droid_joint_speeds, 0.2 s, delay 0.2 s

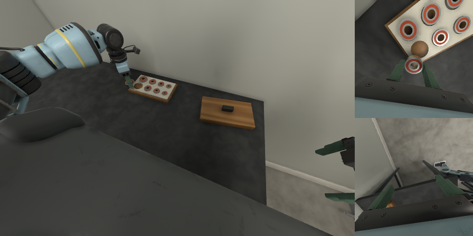R joints 147 71 -118 128 -84 84 -36, 396 -329 909, -2 0 -100, -100 0 2, 110. L joints 106 61 -79 82 83 -88 -22, 551 452 841, 0 0 -100, -67 -74 0, 46. Torso joints 369. Base. Head 23 57. Camera 192 27 1257, 50 21 -84, 39 -92 0

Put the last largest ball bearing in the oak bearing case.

[0.00, 0.00, 0.00, 0.00, 0.00, 0.00, 0.00, 0.00, -0.02, -0.12, 0.01, -0.09, -0.02, 0.02, 0.03, 0.62, 0.000, 0.000, 0.000, 0.00, 0.00, 0.00]
